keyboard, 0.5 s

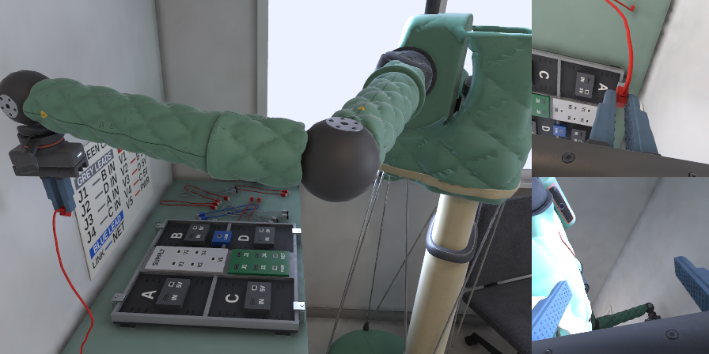R 398 485 1448, -40 -86 -32, -78 14 60, 110. L -379 351 639, 1 100 10, -100 1 6, 11. Base. Camera 1664, 0 41 91, 100 -1 0

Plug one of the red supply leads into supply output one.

L> d21 f96 w76 k9 j1 x11
